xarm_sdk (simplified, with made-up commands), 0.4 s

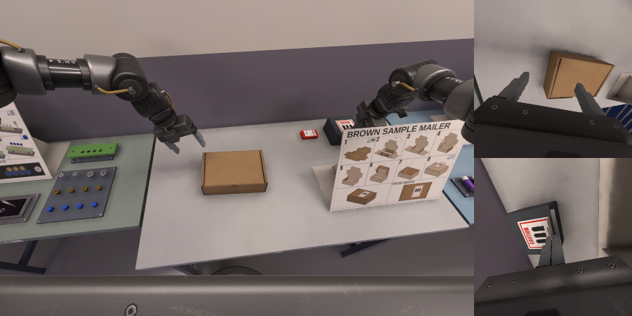R 680 -478 108, 26 3 -97, -96 -10 -26, 0. L 550 164 157, 1 -31 -95, 5 -95 31, 90. Base. Head 0 54. Camera 123 0 687, 58 0 -81, 0 -100 0
right.set_servo_cartesian([680.4, -478.2, 107.8, -165.0, 0.0, -83.8])
right.set_gripper_position(1)
left.set_servo_cartesian([550.2, 164.3, 156.9, 161.9, 0.0, 2.9])
left.set_gripper_position(699)
base.move(0.0, 0.0, 0.0)
head.move(0.0, 54.5)

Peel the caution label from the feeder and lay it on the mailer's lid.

right.set_servo_cartesian([690.4, -476.8, 133.0, -165.0, -0.1, -83.7])
right.set_gripper_position(3)
